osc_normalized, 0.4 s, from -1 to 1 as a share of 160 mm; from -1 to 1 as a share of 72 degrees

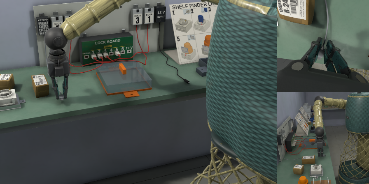R 706 351 38, 0 0 -100, -42 -91 0, 17. Camera -577 1006 780, 68 -57 -46, -63 -77 1

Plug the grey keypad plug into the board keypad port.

[0.108, -0.181, 0.448, 0.002, -0.005, 0.331, 1.00]
